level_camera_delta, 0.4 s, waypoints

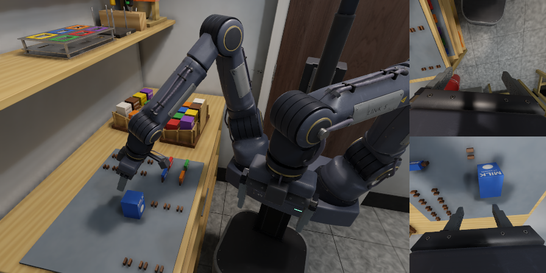R -224 531 518, -38 92 7, -18 0 -98, 63. L 151 387 296, 0 100 0, 90 0 -44, 110. Base. Camera 655, 3 57 82, 100 -5 0

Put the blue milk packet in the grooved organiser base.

R524513461500498499500 L500500500 B500500500
